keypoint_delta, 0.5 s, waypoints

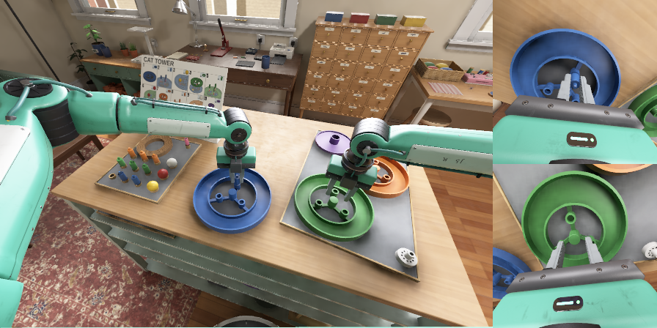R 271 488 356, -1 100 1, 90 1 -44, 42. L -31 504 428, -1 100 1, 100 1 0, 17. Base. Camera 560, 0 71 70, 100 0 0

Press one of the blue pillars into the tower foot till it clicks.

R500500500500500499500499499 L500516500482499499517500499 B500500500
